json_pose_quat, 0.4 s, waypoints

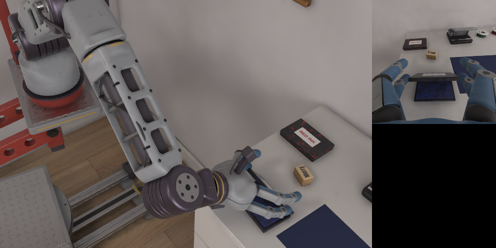R 615 -639 85, 87 7 -48, 9 -100 0, 105, tips 18 -60 147, 18 61 147, -18 61 147, -18 -62 146. Base. Camera 243 -1018 762, 31 63 -71, 90 -44 0
{"arm": {"position": [0.615, -0.639, 0.085], "rotation": [0.021, -0.859, -0.037, -0.510], "gripper": 0.105, "thumb": [0.018, -0.060, 0.147], "index": [0.018, 0.061, 0.147], "middle": [-0.018, 0.061, 0.147], "ring": [-0.018, -0.062, 0.146]}, "base": [0.000, 0.000, 0.000]}

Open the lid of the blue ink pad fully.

{"arm": {"position": [0.644, -0.636, 0.091], "rotation": [0.015, -0.918, -0.041, -0.394], "middle": [-0.018, 0.058, 0.148], "ring": [-0.018, -0.058, 0.147]}}
